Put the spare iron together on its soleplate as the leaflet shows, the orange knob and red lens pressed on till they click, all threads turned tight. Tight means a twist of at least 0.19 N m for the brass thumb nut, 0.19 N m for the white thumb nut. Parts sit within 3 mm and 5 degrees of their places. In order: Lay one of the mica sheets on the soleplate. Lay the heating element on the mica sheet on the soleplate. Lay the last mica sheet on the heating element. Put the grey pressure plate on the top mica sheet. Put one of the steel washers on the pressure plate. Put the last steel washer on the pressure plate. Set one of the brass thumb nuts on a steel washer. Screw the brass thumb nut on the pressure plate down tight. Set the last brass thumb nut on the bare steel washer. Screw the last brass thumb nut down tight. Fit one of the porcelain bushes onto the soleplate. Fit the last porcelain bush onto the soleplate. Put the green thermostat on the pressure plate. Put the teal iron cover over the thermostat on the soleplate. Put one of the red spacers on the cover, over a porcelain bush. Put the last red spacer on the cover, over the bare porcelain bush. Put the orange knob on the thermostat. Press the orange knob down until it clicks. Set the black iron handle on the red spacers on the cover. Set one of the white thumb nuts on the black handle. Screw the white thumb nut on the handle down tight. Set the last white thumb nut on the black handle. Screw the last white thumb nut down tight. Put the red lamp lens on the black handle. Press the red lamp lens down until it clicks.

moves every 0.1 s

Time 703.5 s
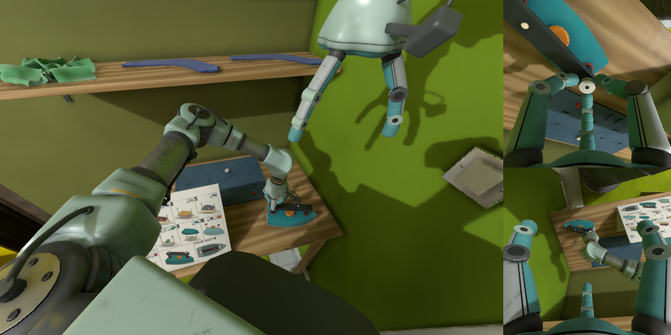C544 R532533312500600500409500542142t500418647i571541647m429541647e558471246 L523650349500600500474500403026t500520647i519489646m482490647e462558346

Lt500496500i496502500m504502500
Lt500497499i498501499m503502499
Lt500494497i494504497m507504496
Lt500492496i491505495m510506494
Lt500492496
L501500499500501500500t500494497i493504497m507504497
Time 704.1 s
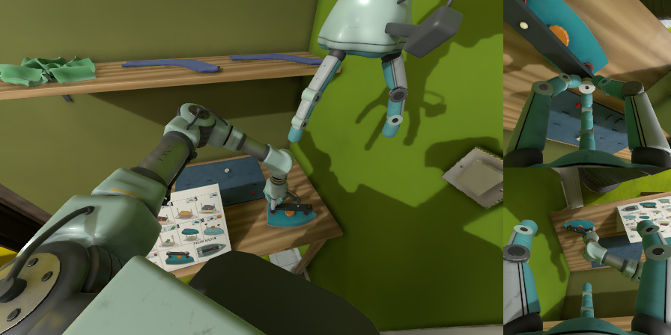C544 R532533312500600500409500542142t500418647i571541647m429541647e558471246 L523651349500600500474500403020t500517646i516491646m485491646e462558346

L501499499500508500500
L501499499500518500500
L500500499500536500500
L500500499500553500500
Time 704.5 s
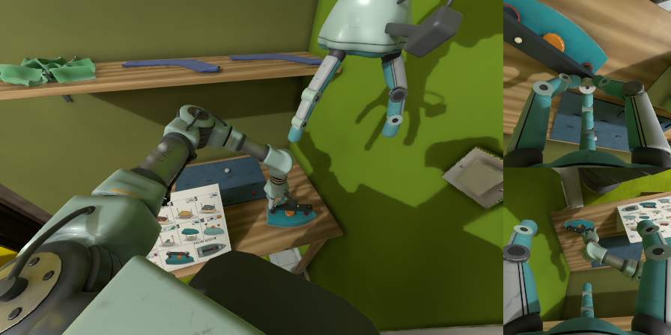C544 R532533312500600500409500542142t500418647i571541647m429541647e558471246 L523651349500600500449500414020t500518646i515491646m484491646e461559346

L500500499500564500500
L500500498500569500500
L501500499500570499500m508504496
L501500498500570499500t500492497i493506496m510505495
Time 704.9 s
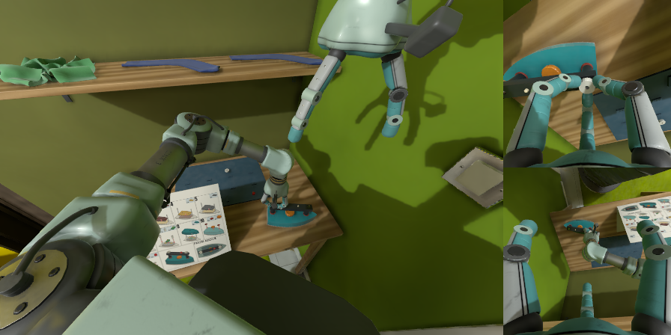C544 R532533312500600500409500542142t500418647i571541647m429541647e558471246 L523651349500600500402500478020t500518646i515490646m484492646e459564345

L501500499500569500500t500491496i492506495m511505494
L501500498501569500500i491507495m511505494e498507499
L501500498501570500500
L500499498500570500500i491506495
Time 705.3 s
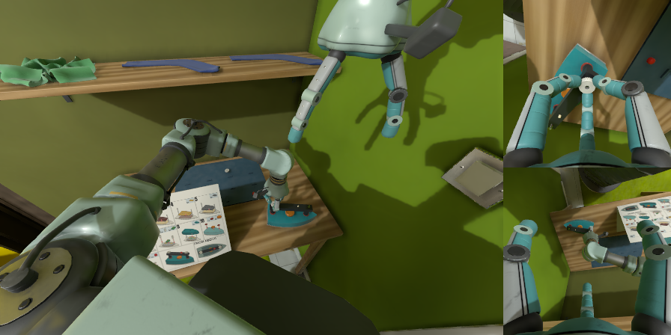C544 R532533312500600500409500542142t500418647i571541647m429541647e558471246 L523651349500600500418500557019t500518646i515491646m484492646e458568345

L500500498500570500500
L500500498500570500500
L500500498500570500500
L501499498500570500500
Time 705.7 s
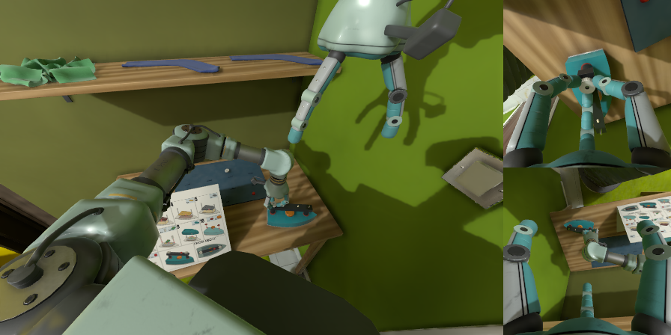C544 R532533312500600500409500542142t500418647i571541647m429541647e558471245 L523651349500600500487500599019t500518646i515491645m484492646e456572344

L501500498500569500500
L501500498500569499500
L500500498500569499500
L500499498500570500500
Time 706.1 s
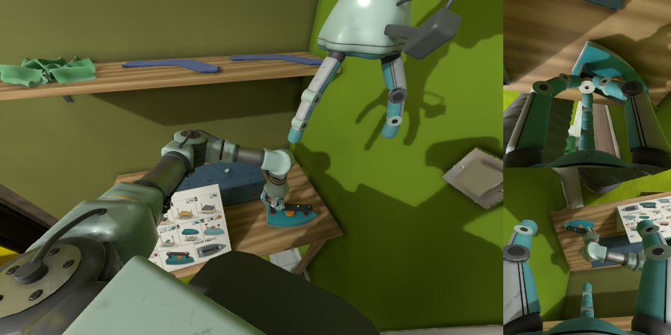C544 R532533312500600500409500542142t500418647i571541647m429541647e558471245 L523651349500600499564500577019t500518646i515491646m485492646e455576344

L500499498501570500500
L501500498501566500500
L500500498500547500500
Lt500492496i493506496m509504496
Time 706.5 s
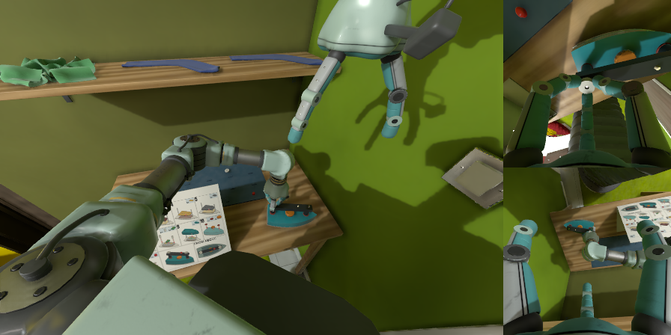C544 R532533312500600500409500542142t500418647i571541647m429541647e558471245 L523651349500600500599500517019t500517646i516491646m485492646e455579343

L500499499t500494497i495505497m507503497
L500499499500501500500t500493497i494505497m508503497
Lt500494497i494504497m507503497
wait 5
L500499499
hold
hold
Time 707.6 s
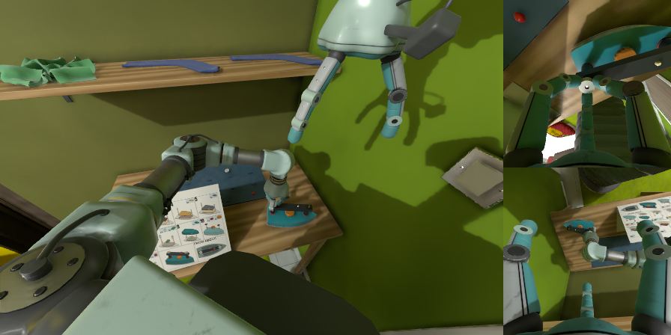C544 R532533312500600500409500542142t500418647i571541647m429541647e558471246 L523651349500600499599500515020t500518646i516491646m484491646e455579343

L500499499500497500500t500497499i497502499m503502499
L500499499500495500500t500499500i500500501m501500500
L500498499500495500500t500501500i501499500m499499500
Lt500503499i502499499m498499499
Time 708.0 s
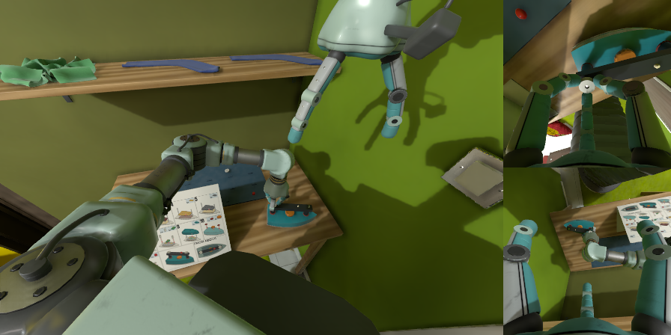C544 R532533312500600500409500542142t500418647i571541647m429541647e558471246 L523651350500600499598500519023t500519647i517491646m483490647e455579343

Lt500504499i503498499m497498499
L500500499501496500500t500503500
L500501499500477500500t500502500m498499500
L500501498500454500500t500502501i501499501m498499501
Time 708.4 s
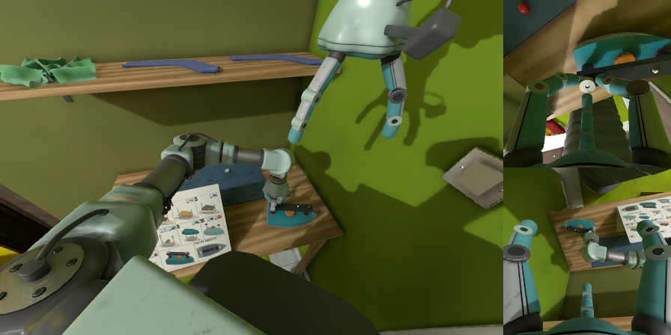C544 R532533312500600500409500542142t500418647i571541647m429541647e558471246 L523650350500600500594500533030t500523646i520489646m481489646e455578343

L500501498500437500500i501499501
L501500498500430500500
L501500499500429500500e504486503
L501500499500429500500
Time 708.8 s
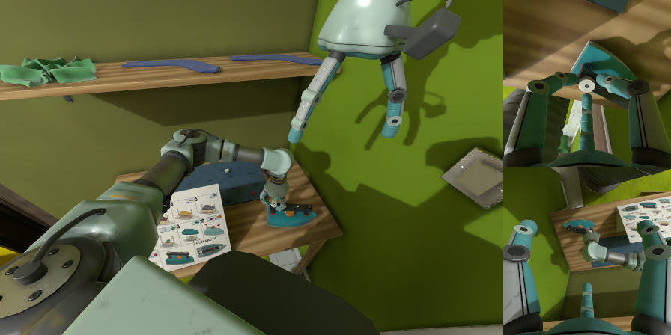C544 R532533312500600500409500542142t500418647i571541647m429541647e558471246 L523650350500600500540500592032t500524647i521488647m479488647e455575344

L500500499500429501500
L500500499500429501500
L500500498500429500500
L500501499500429500500
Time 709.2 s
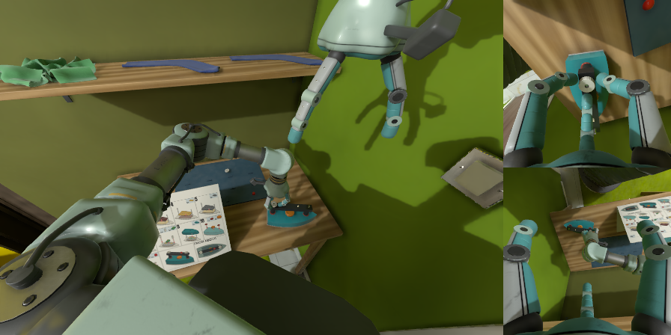C544 R532533312500600500409500542142t500418647i571541647m429541647e558471246 L523650349500600500458500591032t500524647i521488647m479488647e456571345

L500501499500429500500
L500500499500429500500
L500500498500429500500
L500500498500429500500
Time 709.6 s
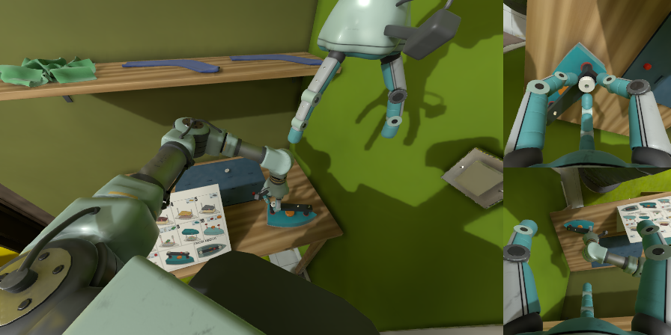C544 R532533312500600500409500542142t500418647i571541647m429541647e558471246 L523650350500600500404500528032t500524647i521488647m479488647e457567345

L501501499500429500500
L500501499500429500500e508485501
L501500499500429500500
L500500498500429500500
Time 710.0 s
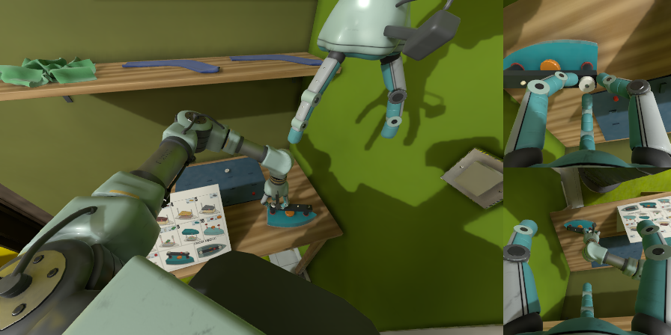C544 R532534312500600500409500542142t500418647i571541647m429541647e558471246 L523651350500600500415500447032t500524647i521488647m479488647e459563346

L500501498500429500500
L500502499500432500500
L500501499500452500500
L500501499500475500500
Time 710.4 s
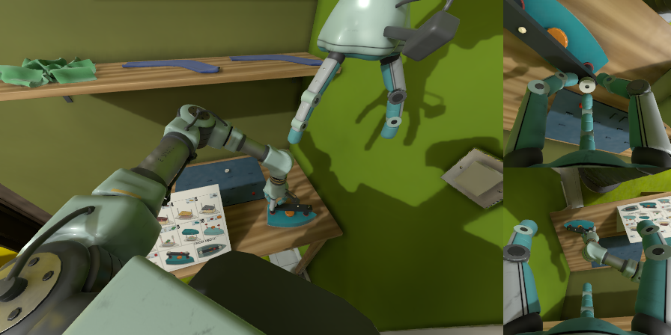C544 R532534312500600500409500542142t500418647i571541647m429541647e558471246 L523651350500600500471500404032t500524647i521488647m479488647e462559346

hold
hold
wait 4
L501502498
hold
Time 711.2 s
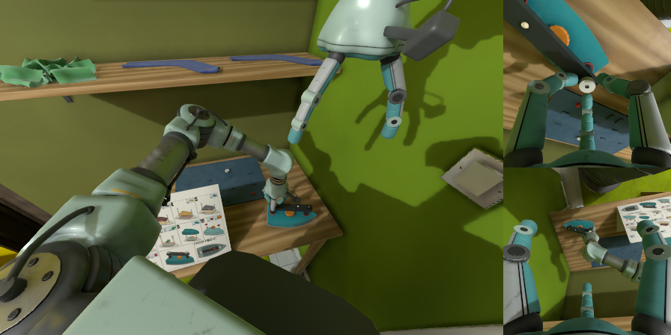C544 R532534312500600500409500542142t500418647i571541647m429541647e558471246 L523651350500600500474500403032t500524647i521488647m479488647e462559346

hold
L500500499
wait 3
L499500500
hold
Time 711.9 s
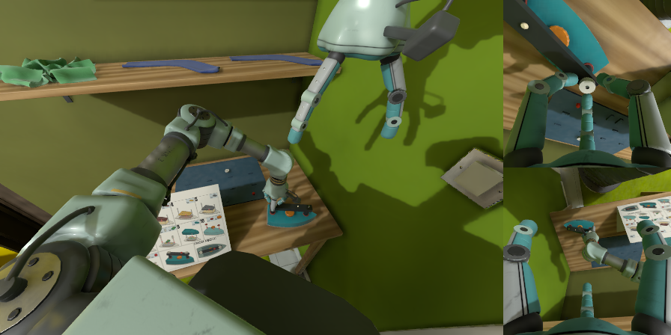C544 R532534312500600500409500542142t500418647i571541647m429541647e558471246 L523651350500600500474500404032t500524647i521488647m479488647e462559346

hold
hold
Lt500495500i497502500m504502500
Lt500494500i496502500m504503500
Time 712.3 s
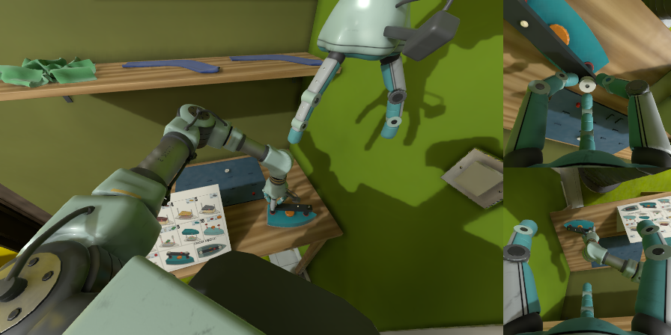C544 R532534312500600500409500542142t500418647i571541647m429541647e558471246 L523651350500600500474500404028t500522647i520489647m481489647e462559346

Lt500494500i496502500m504503500
Lt500498500i496502500m504502500
Lt500496498i497502498m504502498
Lt500493497i492505496m507504496
Lt500490495i488507494m511506494
Li489507494
L500500499500501500500t500494497i493504496m505503497
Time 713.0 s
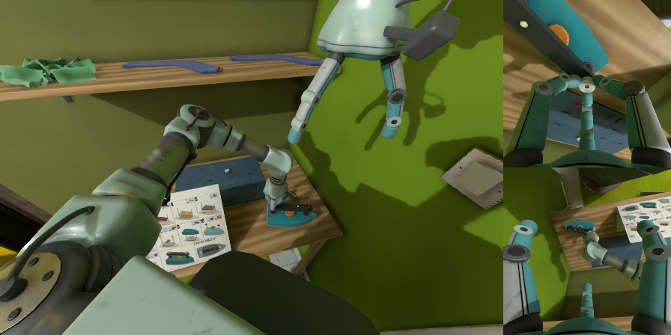C544 R532534312500600500409500542142t500418647i571541647m429541647e558471246 L523651350500600500474500404020t500518646i516490646m486492646e462559346

L500500499500508500500
L500500499500518500500m505504497
L500500499500536500500i493505497
L500500499500553500500
